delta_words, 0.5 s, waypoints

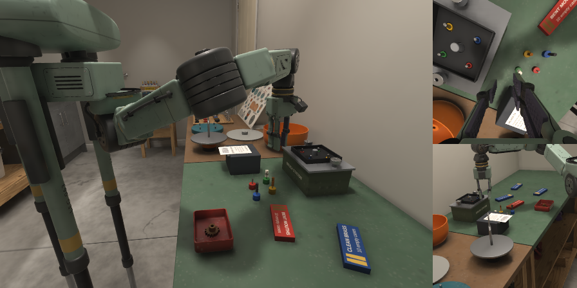R 199 244 670, 1 100 0, -86 1 -51, 31. Base. Camera 382, -1 35 94, 100 2 0

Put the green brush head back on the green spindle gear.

R left 38 down 63 near 22 ccw 20 tipleft 1
